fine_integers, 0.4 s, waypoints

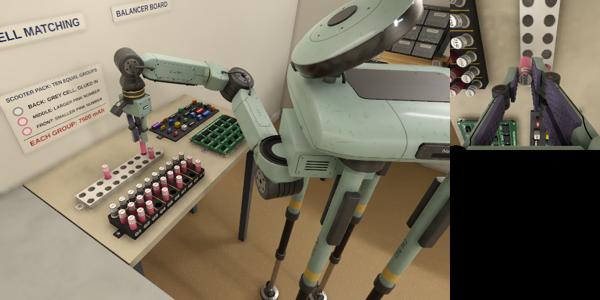R 658 -161 133, 0 0 -100, 84 -54 0, 16. Base. Camera 390 609 668, -1 -80 -60, -100 -2 4
65822,-16128,13331,-27482,-15107,-5,1616,0,0,0

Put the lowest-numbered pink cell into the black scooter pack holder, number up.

62669,-8547,16232,-27500,-15118,6,1154,-1,-4,-1
